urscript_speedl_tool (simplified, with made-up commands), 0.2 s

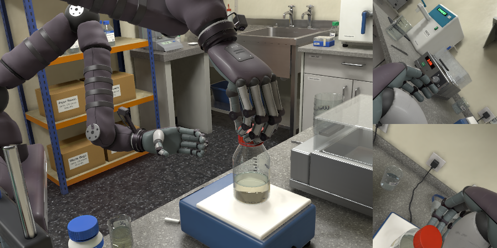R 92 246 623, 0 100 0, 64 0 -77, 33, tips 16 17 140, 21 66 141, 4 65 141, -12 59 136, -27 61 121. L -33 386 889, 44 -1 -90, -90 4 -44, 86, tips 14 8 140, 21 -92 140, 4 -92 141, -13 -93 136, -27 -95 120. Camera 470, -2 34 94, 100 7 0

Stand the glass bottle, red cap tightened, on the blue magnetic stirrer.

right: speedl(in_tool([0.000, 0.002, 0.024, 0.00, 0.00, 0.00]), a=5)
right: rq_move(216)
right: set_thumb([0.000, 0.000, 0.000])
right: set_index([0.000, 0.000, 0.000])
right: set_middle([0.000, 0.000, 0.000])
right: set_ring([0.000, 0.000, 0.000])
right: set_little([0.000, 0.000, 0.000])
left: speedl(in_tool([0.000, 0.000, 0.000, 0.00, 0.00, 0.00]), a=5)
left: rq_move(64)
left: set_thumb([0.000, 0.000, 0.000])
left: set_index([0.000, 0.000, 0.000])
left: set_middle([0.000, 0.000, 0.000])
left: set_ring([0.000, 0.000, 0.000])
left: set_little([0.000, 0.000, 0.000])
